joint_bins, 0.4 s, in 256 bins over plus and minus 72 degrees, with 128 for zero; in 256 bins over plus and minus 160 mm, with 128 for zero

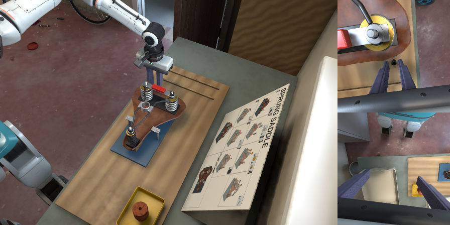R joints 130 14 -91 94 -51 96 -98, 342 -7 389, 0 0 -100, 0 100 0, 128. L joints 54 100 -81 86 99 -65 85, 280 644 48, 0 0 -100, -98 -19 0, 25. Torso joints 384. Base. Camera 746 100 870, -34 47 -81, 79 61 2

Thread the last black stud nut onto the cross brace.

128 128 128 128 128 128 128 255 126 126 125 127 128 133 128 49 128 128 128 128
